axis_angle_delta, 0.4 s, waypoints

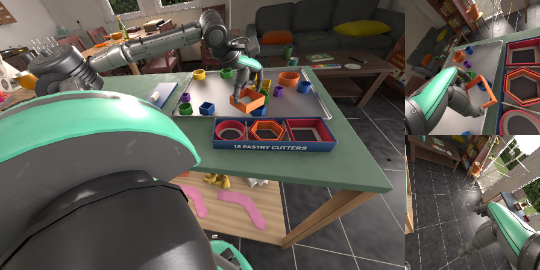R 461 -259 366, -1 0 -100, 100 0 -1, 96, tips 15 -12 123, 21 106 124, 4 106 125, -13 107 122, -28 104 102. L 444 367 93, -1 -1 -100, -100 3 1, 51, tips 15 -2 125, 15 -91 125, 7 -45 63, -10 -42 56, -22 -41 51. Base. Head 57 40. Camera 118 71 355, 30 64 -70, 83 -54 -14

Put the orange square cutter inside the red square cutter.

right position: 0.0 0.0 0.0
left position: 2.9 -11.1 0.0; rotation: -0.01 0.00 -1.00 28.4; gripper: 3.6; thumb: 0.0 -0.8 0.1; index: 0.0 0.9 0.1; middle: 0.0 0.0 0.0; ring: -0.1 0.0 0.0; little: 0.1 0.1 0.1
base: 0.0 0.0 0.0
head: -0.1 -0.1
